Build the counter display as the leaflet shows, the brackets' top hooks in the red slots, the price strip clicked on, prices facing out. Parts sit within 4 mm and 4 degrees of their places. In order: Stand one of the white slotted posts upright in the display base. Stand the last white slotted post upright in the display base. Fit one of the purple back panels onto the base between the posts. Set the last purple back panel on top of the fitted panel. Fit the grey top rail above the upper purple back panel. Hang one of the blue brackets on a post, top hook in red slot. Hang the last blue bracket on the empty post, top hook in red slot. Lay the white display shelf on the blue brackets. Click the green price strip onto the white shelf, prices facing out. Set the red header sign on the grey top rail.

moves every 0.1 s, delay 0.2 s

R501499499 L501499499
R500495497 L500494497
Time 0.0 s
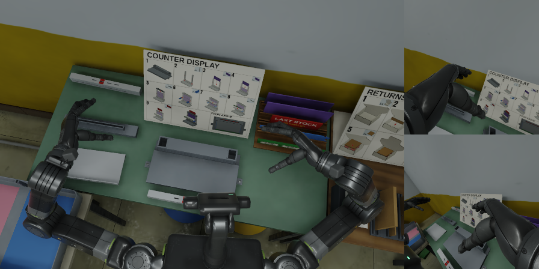C568 R550708321414551499488481597096t515488623i521606624m504606625r487607622l472604602e634757290 L431709343562559552546527415096t515512623i521394624m504394625r487393622l472396602e381758279

R500486495501500500500e496490500 L500485495501500500500e503492505
R500476493502500500500e494482497 L500475493502500500500e505483505
R501468493e494475494 L501469493e506476502
R500471496e495475493 L501470496e506475502
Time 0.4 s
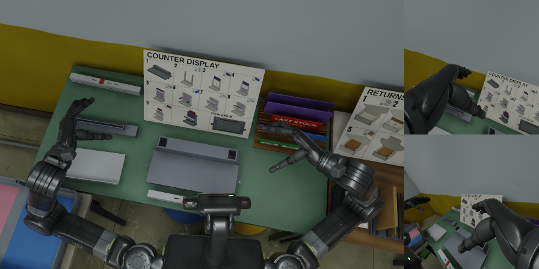C568 R550703320414551500488480597096t515488623i521606624m504606625r487607622l472604602e633752289 L430704342562558553546527416096t515512623i521394624m504394625r487393622l472396602e382755281

R501477501e496479493 L501476501e505478500
R501481503e497481492 L501480504e504480498
R501482503e497482492 L501483503e503482496
R500486503499500500500e498485491 L501486502499500500500e502485495
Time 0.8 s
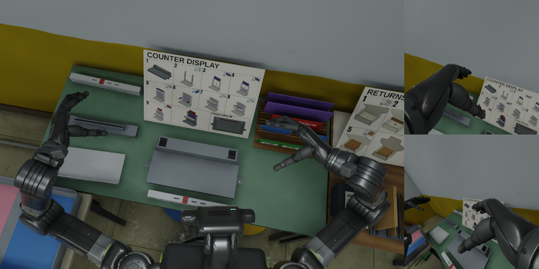C568 R550692319414551500487480597096t515488623i521606624m504606625r487607622l472604602e631743286 L430693342562558553546528416096t515512623i521394624m504394625r487393622l472396602e384745281

R501494504e500492491 L501494503e502491495
R501500503e500499495 L500499503e501498499
hold
L501500501
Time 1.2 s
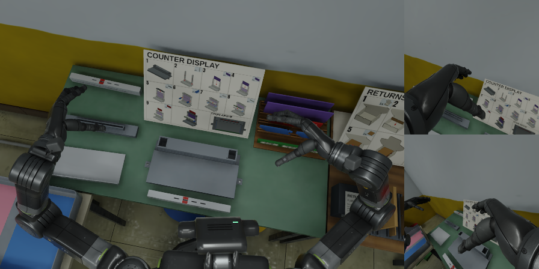C568 R550689320414551499487481597096t515488623i521606624m504606625r487607622l472604602e630738283 L430690343562559552546527415096t515512623i521394624m504394625r487393622l472396602e385741279

R500496498500500500500
hold
B499502496
B496508486
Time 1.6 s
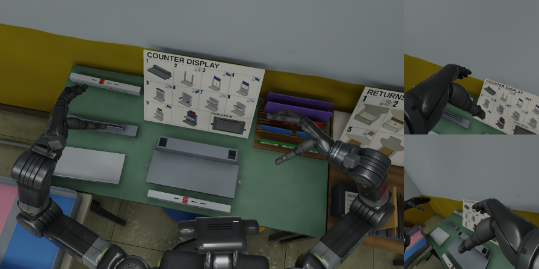C568 R550689321414551499487481597096t515488623i521606624m504606625r487607622l472604602e630739283 L431691344562559552546527415096t515512623i521394624m504394625r487393622l472396602e385741279

B491517471
L498498497500500500500 B487526457
B484533445
L497499498 B482538436
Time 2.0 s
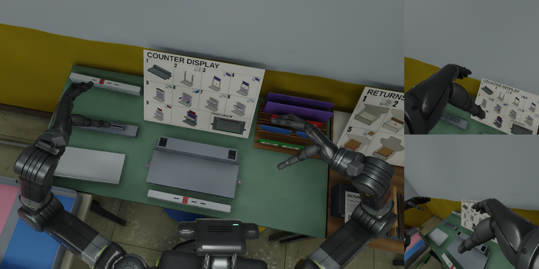C568 R552689315414551505495481598096t515488623i521606624m504606625r487607622l472604602e629739271 L435690346565559547540527412096t515512623i521394624m504394625r487393622l472396602e384741286

B481542429
B480545425
B480546424
B480545425
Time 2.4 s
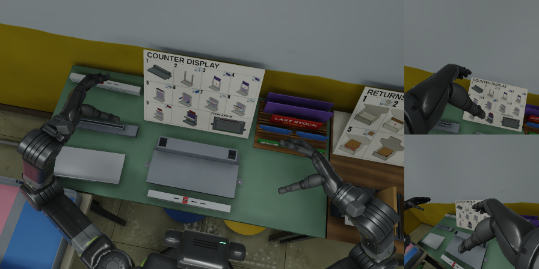C568 R554689300417551520511481597096t515488623i521606624m504606625r487607622l472604602e624739249 L443690352573559536524527407096t515512623i521394624m504394625r487393622l472396602e383741299

B481541431
B484535441
R503500499 B486529450
B490522463
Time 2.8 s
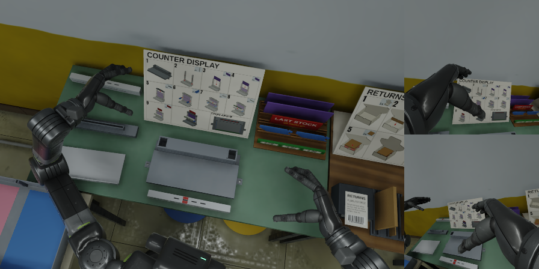C568 R551689282423552538533481592096t515488623i521606624m504606625r487607622l472604602e606739212 L455691357579559518502527404096t515512623i521394624m504394625r487393622l472396602e386741321

B493513477
hold
hold
hold
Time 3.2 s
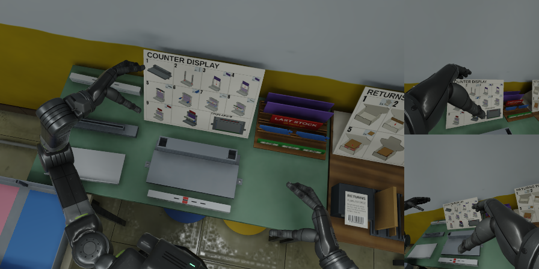C568 R550689276426552544540481590096t515488623i521606624m504606625r487607622l472604602e600739202 L460691358580559512495526404096t515512623i521394624m504394625r487393622l472396602e389741328

hold
hold
hold
hold
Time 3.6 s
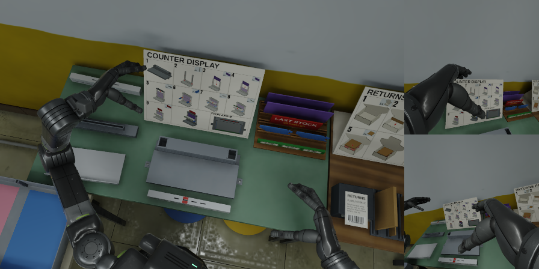C568 R551689276426551544540481590096t515488623i521606624m504606625r487607622l472604602e600739202 L461691358580559512495527404096t515512623i521394624m504394625r487393622l472396602e388741327

hold
L494501505500500502500t500497501i500503501m500504500r500504500l500503502
L487505512499500504500t500491501i500509501m500509500r500510500l500507504
L480512519499501505500t500488501i500511501m500512500r500512500l500509504
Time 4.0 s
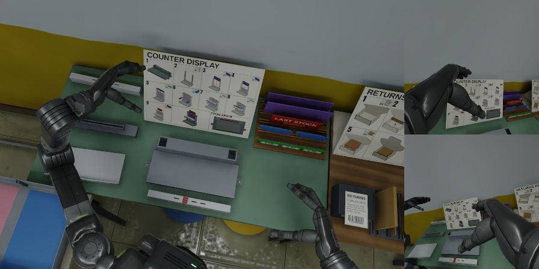C568 R551689276426551544540481590096t515488623i521606624m504606625r487607622l472604602e599739202 L460691359579559512495527404096t515511623i521395624m504395625r487394622l472396603e388741327

L477520523499501507500t500488500i500512500m500512500r500512500l501510504
L474527527498501508500t500489500i500511500m500512500r500512500l501508503
L472531529498501509500t500488500i500511500m500512500r500512500l500509502
L471533530498501509500t500487500i500511500m500512500r500512500l500512501
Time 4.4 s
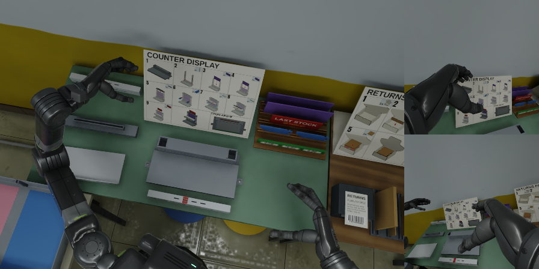C568 R551689276426551544540481590096t515488623i521606624m504606625r487607622l472604602e599739202 L451699368574567510491524403070t515496624i521411626m504411625r488411622l473408608e382744323

L471534530498501510500t500489500i500511500m500512500r500512500l500513500
L472534529498500510500t500501500i500500499m500501500r500505500l500505500
L472535529498500510500t501488498i500506499m500503499r500504500l500504500
L473535528498501509500t500499500i500503500m500503500
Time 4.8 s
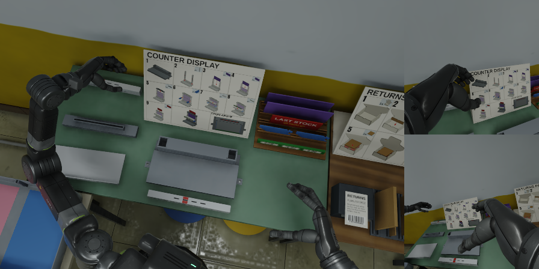C568 R551689276426551544540481590096t515488623i521606624m504606625r487607622l472604602e599739202 L438714381564576506487519403046t515484625i521423625m504424625r488425622l473423609e376746319

L473536528498501509500t500496500i500504500m500505500
L473536529498501510500t500489498i500505499
L473536528498501510500t502470491i500515497m500507498
L474537527498501510500t500497500i500502500m500502500
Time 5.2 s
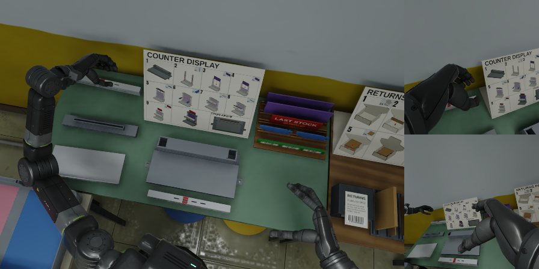C568 R551689276426551544540481590096t515488623i521606624m504606625r487607622l472604602e599739202 L427730394554584502483514402035t515477624i521427625m504427625r488426622l473425609e374748317

L475538527498500510500t499513503i500495502m500498501
L475538527499500510500i500492502
L476539526499501510500
L477539525498501510500
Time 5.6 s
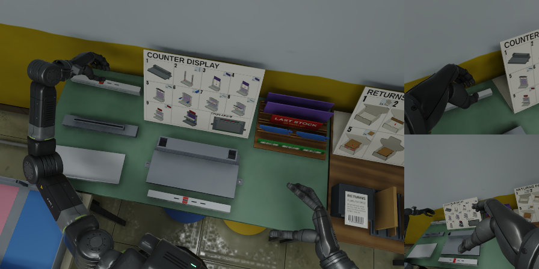C568 R551689276426551544540481590096t515488623i521606624m504606625r487607622l472604602e599739202 L415747406542591499480508402034t515476624i521428626m504428625r488426622l473425609e378750320

L479539523498501509500
L482536519499500508500
L486531515499500508500
L491524509499500506500
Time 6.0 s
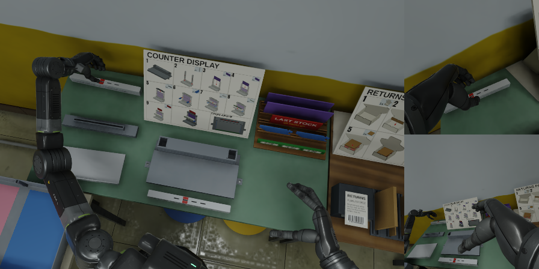C568 R551689276426551544540481590096t515488623i521606624m504606625r487607622l472604602e600739202 L406764416530595495478502403037t515479624i521427626m504427626r488426622l473425609e384751324

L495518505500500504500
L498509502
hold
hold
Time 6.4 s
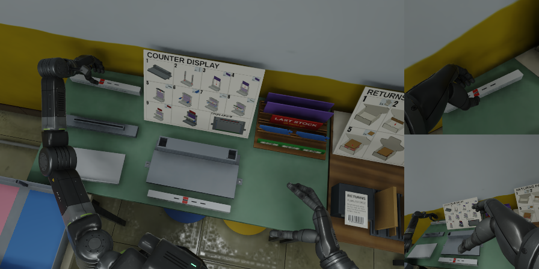C568 R551689276426551544540481590096t515488623i521606624m504606625r487607622l472604602e599739202 L403772419524597494477500403037t515479624i521427626m504427626r488426622l473425609e386751325

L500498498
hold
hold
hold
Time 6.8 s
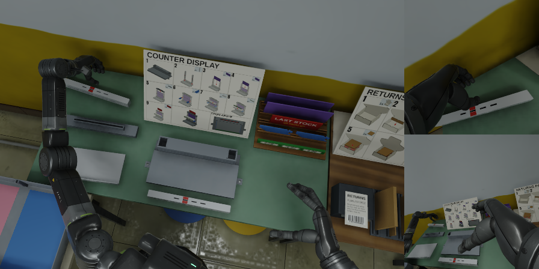C568 R551689276426551544540481590096t515488623i521606624m504606625r487607622l472604602e599739202 L403772419524597495477500403037t515479624i521427626m504427626r488426622l473425609e386752325

L495495492500503501500
L490494485500506501500
L484495480500507500500
L482498477500508500500
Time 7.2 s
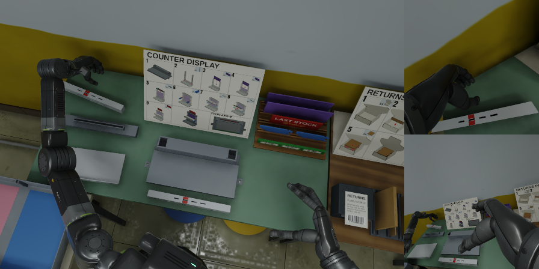C568 R551689276426551544540481590096t515488623i521606624m504606625r487607622l472604602e600739202 L401771416523597494474500404037t515479624i521427626m504427626r488426622l473425609e384752324

L484502480500507500500
L490505485500506500500e485498489
L496504492
hold
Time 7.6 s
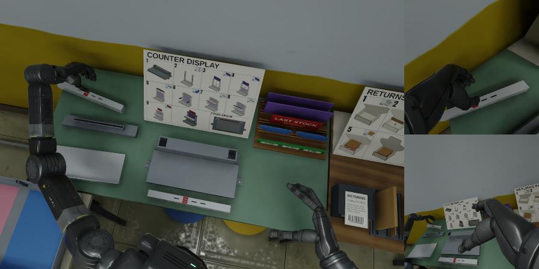C568 R550689276426551544540481590096t515488623i521606624m504606625r487607622l472604602e600739202 L395773409522597492464500407037t515479624i521427626m504427626r488426622l473425609e376752318

L500499498
hold
hold
hold
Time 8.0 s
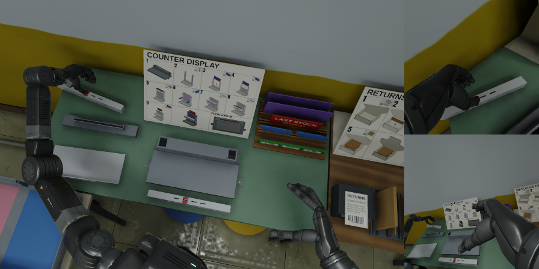C568 R551689276426551544540481590096t515488623i521606624m504606625r487607622l472604602e600739202 L394773408522597491463500407037t515479624i521427626m504427626r488426622l473425609e375751318

hold
L500498498
L500497497
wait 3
L495506495500502499500
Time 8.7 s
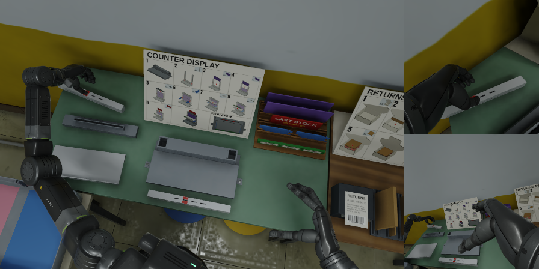C568 R551689276426551544540481590096t515488623i521606624m504606625r487607622l472604602e600739202 L394773408522597491463500407037t515479624i521427626m504427626r488426622l473425609e375751317

L490513492500504499500
L490520492
L495524495500502500500
L499523497
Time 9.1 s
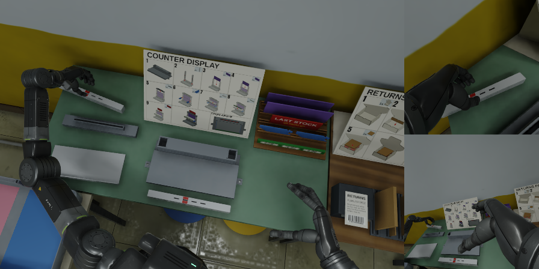C568 R551689276426551544540481590096t515488623i521606624m504606625r487607622l472604602e600739202 L391777406523597491460500408037t515479624i521427626m504427626r488426622l473425609e372752315

L500518498
L500510498
R500499498
hold
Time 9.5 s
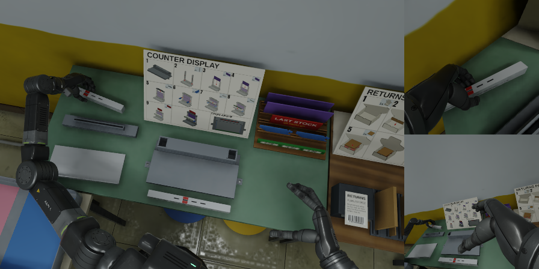C568 R551689276426551544540481590096t515488623i521606624m504606625r487607622l472604602e600739202 L391786405522597490459500409037t515479624i521427626m504427626r488426622l473425609e371754313

hold
Lt500491500i500507500m500507500
Lt500484500i500511500m500511500
Li500510500
